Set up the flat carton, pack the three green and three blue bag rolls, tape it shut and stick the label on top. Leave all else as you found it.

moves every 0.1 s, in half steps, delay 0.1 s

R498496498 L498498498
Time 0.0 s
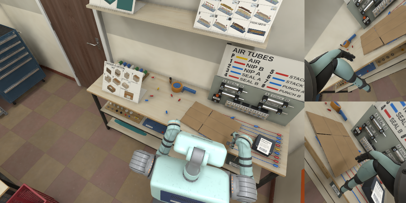C550 R628793395500600500526500597081t513490603i518589604m503589605e625790312 L531777412500600500474500403081t513510603i518411604m503411605e496792358

Lt500501500i500498500
Lt500507497i500492496m500495498
Lt500513493i500486493m500489494
Lt499517489i500482487m500482488
Lt499515489i500485489m500487490
Lt499510492i500490492m500491493
Lt499505495i500495495m500494495
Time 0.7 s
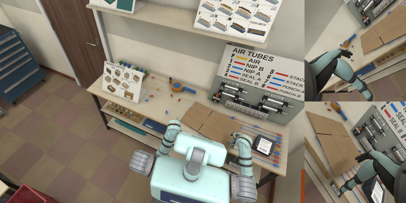C550 R628793395500600500526500597081t513490603i518589604m503589605e625790312 L531777412500600500474500403081t512524596i518397597m503398598e496792358

hold
Rt500501500 L496496499t501500499i500501500m500499499
R481488514507484497500t500506501i500494501m500494500 L481488525502496500500t501495504i500510507m500508506e484494529
R457474538518458491500t500511501i500489501m500488500 L458476563504492503500t501490508i500512509m500512509e454482572
R442466551525444489500t500515501i500488501m500488500 L441468588505490503500t501489509i500512509m500512509e444472584
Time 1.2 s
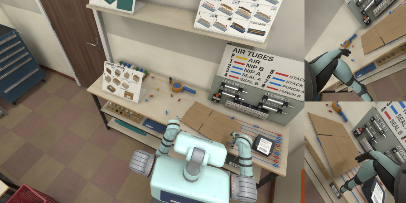C550 R626792396500600502521498598081t513491604i518588605m503589605e626790313 L530776414499600500475500403081t512530590i518392592m503392593e495791360

R439462557525440489500t500513500i500489500m500488500 L434466593506490501500t500491507i500511508m500512508e430464582
R440462555526438491500t500504500i500498500m500499500 L429466587504490499500i500512506m500512506e397454585
R440462553526438491500t501519499i500487500m500492500 L424468582504490499500t500496502i500514505m500512504e393450572
R440462551527440489500t500502500i500497500m500496500 L420472580504492499500t500495502i500513503m500512502e415456548
R442462551526440491500t500512499i500494500 L417476577503494496500t500491504m500511500
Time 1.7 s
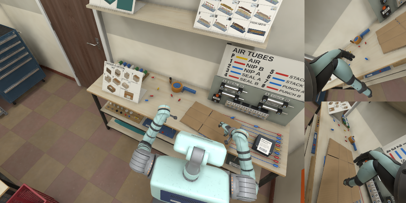C550 R610783413503596526464477590055t513507605i518574606m503576605e630786321 L512768439497600503485503401081t512518600i518412604m503411605e473780383

R444464554526438491500t500494500i500502500e498478557 L411486574503498495500i500509500m500512500
R446462556526438491500e493474566 L409496573502500492500t500489503i500512500m500512500
R444462556526438491500e490468569 L414518570500506492500t500488502i500512500m500511500
R444464556526440491500t500497500e485464574 L425542568500514490500i500505500m500505500
R459472541520456494500 L449540549500512490500t500489500i500504500m500504500
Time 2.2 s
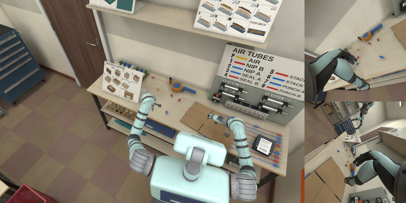C550 R596775427492589545422466553048t513510605i518570606m503571605e630778338 L491766459502600503486503401068t512507604i518427605m503426605e456771388

R483484515511480498500 L478518520t500489500
R498492498 Lt500490500i500502500
L504496493t500496500i500505500m500503500
L503498495502500500500t501483498i500513498m500507499
Lt500498500i500499500m500500501
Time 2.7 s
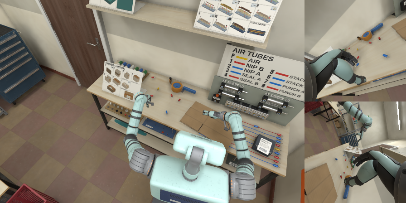C550 R589770435482583552410464527050t513508605i518570606m503571605e628775345 L482772467508600502480503402046t512491605i518433605m503432605e453771387

Li500496500m500498500
R500496500 L500498498
hold
hold
hold
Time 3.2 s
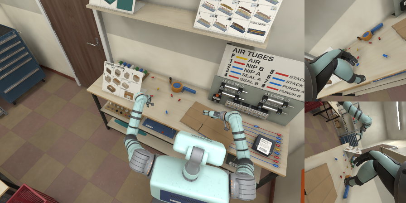C550 R589770435482583552411464527050t513508605i518570606m503571605e628775345 L482773468508600502480504402043t512488605i518433605m503432605e453771387

B502499495
B508496482
B515493467
B522490453
B526487442
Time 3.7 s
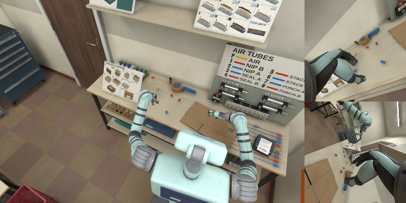C550 R600770434487583554413464533050t513508605i518570606m503571605e632775343 L496773474508600502473504404043t512489605i518433605m503432605e460771394

B528485436
R503496495500500500500 B529485435
L498492491 B527486439
R495494493 B523488448
B518491461
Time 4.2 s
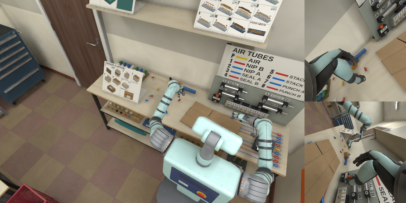C550 R638771428498584555422464552050t513508605i518570606m503571605e649775330 L545773490508600500453504412043t512489605i518433605m503432605e493771421

B510495477
hold
hold
hold
hold
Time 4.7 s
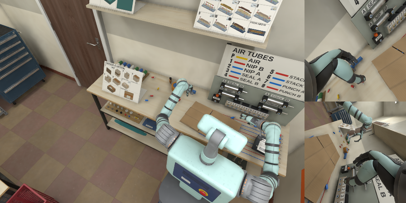C550 R650770422503583555426464557050t513508605i518570606m503571605e654775324 L562773492508600500446504416044t512489605i518433605m503432605e506771427

hold
hold
hold
hold
R497496495
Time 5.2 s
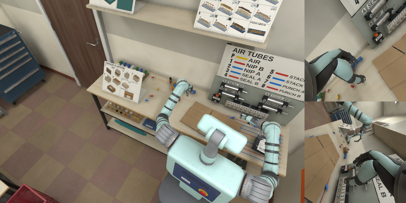C550 R650770423502584555426464558050t513508605i518570606m503571605e654775325 L562773492508600499446504416044t512489605i518433605m503432605e506771428

hold
R500500498 L500500498
R500510500e520500494 L502510498e491504506
R500524500e535506487 L500524498e479516512
R500538498e535518487 L498536498e477528514
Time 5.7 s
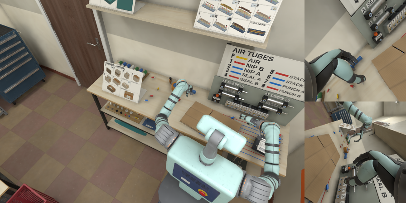C550 R650772423503584555426465558050t513508605i518570606m503571605e655775324 L562775492508600499446504416044t512489605i518433605m503432605e505772428

R500546498e531526486 L500546500e477532514
R498548498e527530489 L500548500e477532512
R498540498e522530494 L498540498500500500500e481532512
R501538496500500502500e521530496 L499538496e483530513
R501538496e521530498 L498536498e485530513
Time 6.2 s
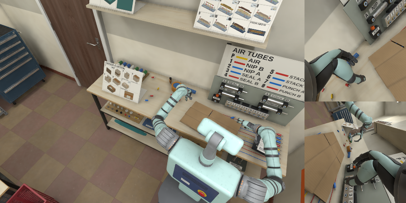C550 R650786423503584555427464558050t513508605i518570606m503571605e664782320 L562789492508600499446504416044t512489605i518433605m503432605e498781431

R498534498e520530500 L500534498e487528514
R498534498e520528500 L500534498e485526515
R498534498e520528500 L498534498e483524515
R500534498e522526501 L498532498e478520516
R498530498e525522499 L498528498e476512519
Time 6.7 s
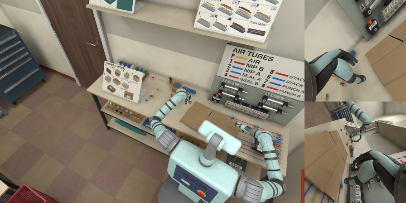C550 R650796423502584555427464558050t513508605i518570606m503571605e669790319 L562799492507600499446503416044t512489605i518433605m503432605e492789434

R498518498e528516502 L499520496e475506521
R499504496500500498500e524502501 Le478490518
Re512494500 L499494496
R499494496502498500500
hold
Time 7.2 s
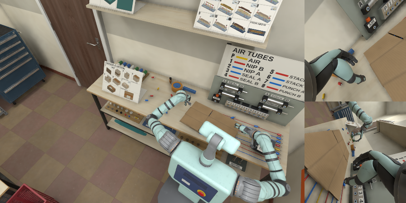C550 R650800423503584555426465558050t513508605i518570606m503571605e676793318 L562803492508600500446504416044t512489605i518433605m503432605e486788439

hold
R502536502 L502542502
R503570505 L501580504
R504580503498500500500 L499590504
R504574503 L497586504
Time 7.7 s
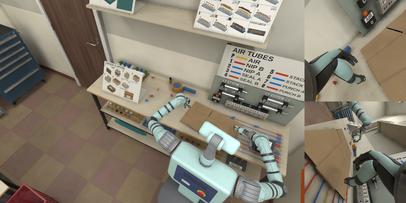C550 R650811424502584555426464557050t513508605i518570606m503571605e673797317 L562815493508600499446503416044t512489605i518433605m503432605e486793436

R502552502500500500500 L498564500
R498530500 L501538496
R496518499 L501522496
R496514501 L500516498
L500508498
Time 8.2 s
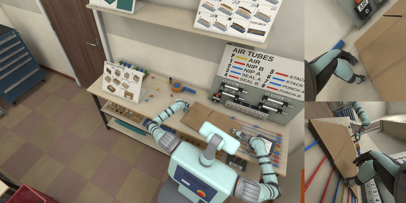C550 R650822425502584554426464557050t513508605i518570606m503571605e669803317 L562829493508600499446503416044t512489605i518433605m503432605e487800431

hold
hold
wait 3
L498494498
hold
hold
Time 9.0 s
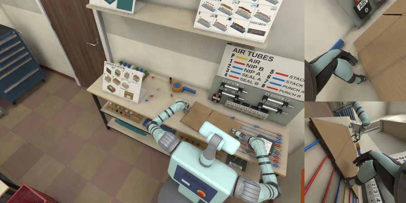C550 R650823425502584554426465557050t513508605i518570606m503571605e668803317 L562829493508600499446504416044t512489605i518433605m503432605e487801431

L501496496
hold
L500498498
L500500498
L500502498
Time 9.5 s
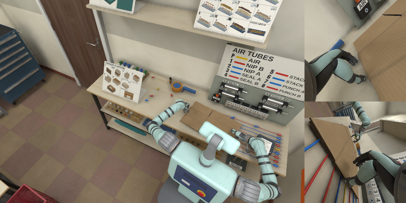C550 R650823425502584554426465557050t513508605i518570606m503571605e668803317 L562829493508600499446504416044t512489605i518433605m503432605e487801431

L498502498
L498502498
L498506498
L500496498
hold
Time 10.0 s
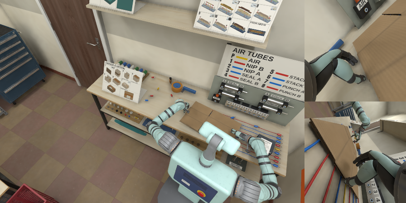C550 R650823425502584555426465557050t513508605i518570606m503571605e668803317 L562830492508600499446503416043t512488605i518433605m503432605e487801431

L500498500
hold
hold
hold
R496506501 L501498496500500498500
R491516504 L503498495
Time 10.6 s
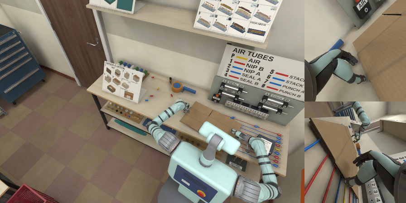C550 R650823425502584554426465557050t513508605i518570606m503571605e668803317 L562830493508600499446504416044t512489605i518433605m503432605e487801431

R487516505 L503498495t501501499
R487512505 L503500495500498500500
R489504506
R488498508 Lt502501500
R488494508
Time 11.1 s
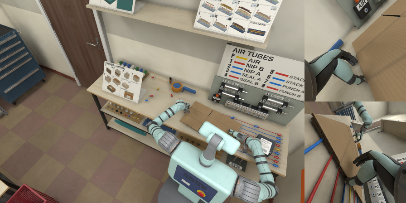C550 R647827427502584554426465557050t513508605i518570606m503571605e666805319 L563830492508600499447504415044t512489604i518433605m503432605e487801431

R491490506t500502500
R491486504
R489482504t501506500 Lt503501501
R491472502t501509501 L505498495
R496462501500500500500t501511501 L510498490
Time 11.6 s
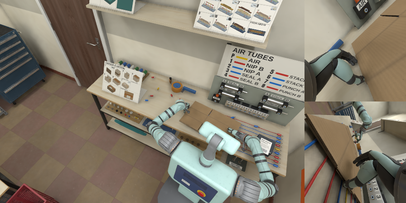C550 R645824429502584554426465558057t512501604i518570606m503571605e666805321 L563830492508600499447504415044t511489604i517433605m503432605e487801431

R498452500498500498500t502513501 L513498486t505500501
R500442498496498497500t502515500 L518498483500500498500t506500501
R500430498496498497500t503518500 L522498482499500494500t507500501
R498422500496500497500t503520500 L522498480495502487500t508500500
R489416506496500497500t504521500 L525498479489502475500t510501500
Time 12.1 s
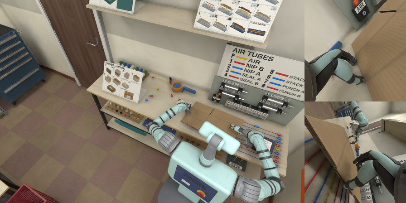C550 R646809428505586551425469558059t510499604i518570606m503571605e672797323 L566830489510599499447504415044t508489605i516432605m503432605e489802430

R477414514497498495500t505523499 L527500477485502462500i503500501
R460418526495498495500t506526499 L528500473479504451500t512501500i505501501
R450426537493498494500t506524498 L526502475478506447500t512501500
R442442541491498492500t505516498e484456578 L522504480478506448500t510501500
R435462546490500490500t505511498 L520502484478506450500
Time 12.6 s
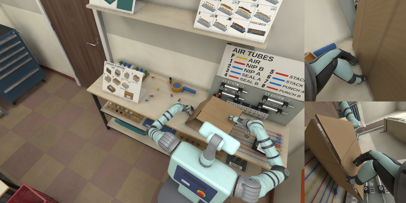C550 R640789433510588547423477559044t512514604i518571606m503571605e676781336 L573830484542589483447509416044t514489604i518432606m503432605e487807425

R435480546490500490500t504507499 L512502490481506455500e515528477
R440494545493500493500t503504500i501496500 L505500495483506462500t504500500i500500499e520524482
R444500542495500495500t502500500 L503500496484506468500t503499501
R448506536497500495500t501498501i501494500 L502498498485506474500t501499501m500500501
R450510533t501496501 L500498498488504479500t500499501
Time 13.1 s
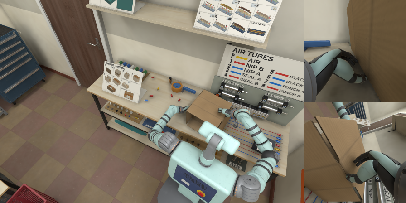C550 R623784446516590540421488561041t515519604i517574605m503571605e667772356 L576830482570562465446515417045t517490605i518433605m504432605e490813419

R457510530500500498500t500494501i501495500 L496494501491502486500t499498500
R472506519t499494500i501496499 L476476516495502493500t497496499i499503500m500502499
R484502507t499494500i500501500 L452456533t498488498i499508500m500504499
R489502504500500500500t498495500 L438444544502500502500t497500499i499500500m500500499
R489504506t499496500 L433434549503498505500t498503500m500499500
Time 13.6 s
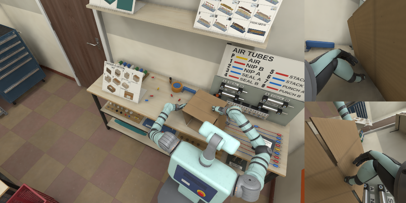C550 R613786453518590539421489561046t515511604i518568605m503571605e660772364 L571825486576551459445515418039t515486605i518435605m504434605e490812421

R486506509t499497500 L426426552503498507500
R483506511t499498500i500501500 L423420556504498509500
R481510512500500498500 L428410553507496514500
R476514516 L435404548510496518500
R474516517t499500500 L445412538510496518500
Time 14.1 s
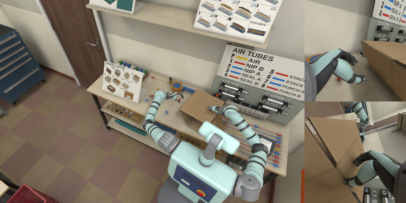C550 R608789457519590539421491561051t513507604i518570605m503571605e656772367 L548802503571560464446514417043t513489605i517433605m504433605e480796431

R472520519500500500500 L460426526509496516500
R469524520t499501500 L479456514506498511500
R472522519 L493484503
R484512509t500502500
R494502499
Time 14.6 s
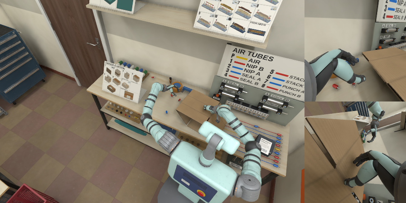C550 R601795463519590538421491561052t512506604i518571605m503571605e648774372 L541790509565569469446513417043t513489605i517433605m504433605e477783436

R501498496
R501496496500500500500t501502500
Rt501502500
hold
Rt501502501
hold
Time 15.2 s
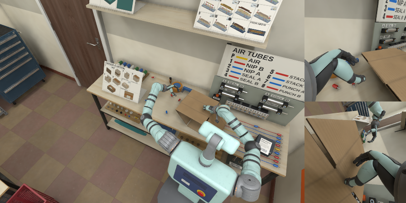C550 R600796463519590538421491561050t512508604i518571605m503571605e647774372 L541790509565569469446513417043t513489605i517433605m504433605e477783436

hold
hold
Rt501501500
Rt501501499
hold
Rt501500499
hold
Rt500499500
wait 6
Rt500499500
hold
hold
hold
Rt500499501
R503494495
R518480483
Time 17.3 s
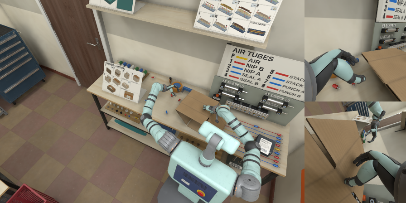C550 R600796463519590538421491561051t513508605i518571605m503571605e647774372 L541790509565569469446513417043t513489605i517433605m504433605e477783436

R537464471502500500500
R552456458502500502500t500501500
R564452448t500501499
R573454444502500502500
R578456440
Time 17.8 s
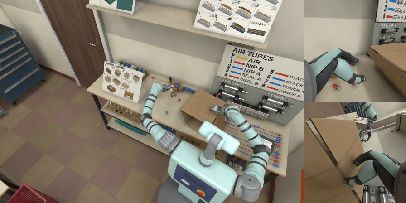C550 R611787455519590539421490561051t513508605i518571605m503571605e658772365 L541790509565569469446513417043t513489605i517433605m504433605e477783436

R578458437502500502500
R571460441
R544474464500500502500
R515490487
hold
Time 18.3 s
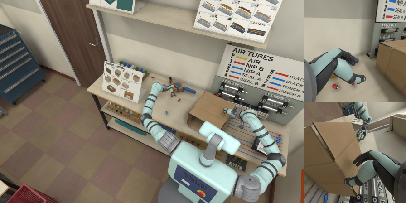C550 R630778441517590541422487561050t513508604i518571605m503571605e672769351 L541790509565569469446513417043t513489605i517433605m504433605e477783436

hold
hold
hold
hold
hold
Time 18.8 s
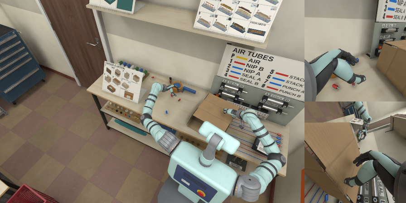C550 R630778441517590541422487561050t513508604i518571605m503571605e672769351 L541790509565569469446513417043t513489605i517433605m504433605e477783436

hold
hold
hold
hold
R501496496
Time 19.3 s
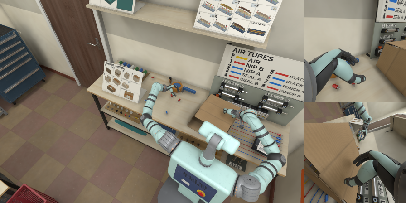C550 R630778441517590541422487561050t513508604i518571605m503571605e672768351 L541790509565569469446513417043t513489605i517433605m504433605e477783436

hold
hold
hold
R517496485497520524500t500502500i500499500m500499500e508518483 L524508481512502490500
R536496475493540545500t500504500i500498500e518528461 L548520463522504480500
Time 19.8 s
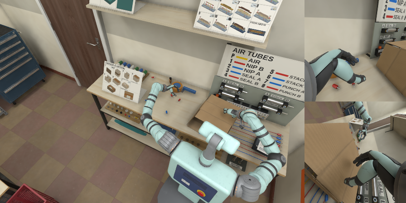C550 R630778441517590541422487561050t513508604i518571605m503571605e672768351 L541790509565569469446513417043t513489605i517433605m504433605e477783436

R543498472491546551500t501514499i500491499m500495499 L554522456525506477500
R541498472491546553500t500502500i500499500m500499500 L554522456526506475500
R538500475491546553500t500512498i500492499m500495499 L552524458524506474500
R533504476489548553500t499495500i500503500m500499500 L551524459523506476500
R532510476490548551500i500502500 L553524460523506476500
